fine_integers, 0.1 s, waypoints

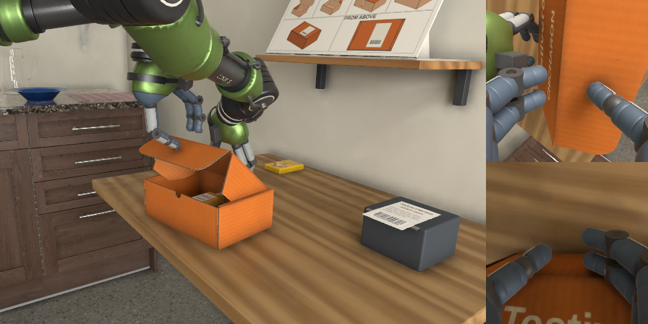R 553 20 882, 31 18 -93, 6 -98 -17, 26, tips 0 -22 145, 12 21 146, -12 21 146. L 409 7 988, 52 0 -86, -86 -1 -52, 34, tips 0 26 145, 12 -25 146, -12 -25 146. Base. Camera -58 -572 1135, 71 65 -26, 68 -73 3
55261,2032,88198,-29261,-482,-4699,2588,0,-2199,14509,1151,2079,14640,-1152,2119,14631,40914,728,98767,-19241,19112,-5368,3401,0,2593,14522,1152,-2505,14631,-1151,-2531,14625,0,0,0

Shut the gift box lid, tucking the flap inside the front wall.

55203,2030,88209,-29236,-463,-4734,2514,0,-2203,14504,1151,2020,14636,-1151,2044,14629,40855,671,98795,-19422,19030,-5426,3451,0,2730,14546,1152,-2562,14624,-1152,-2567,14666,71,5,-1
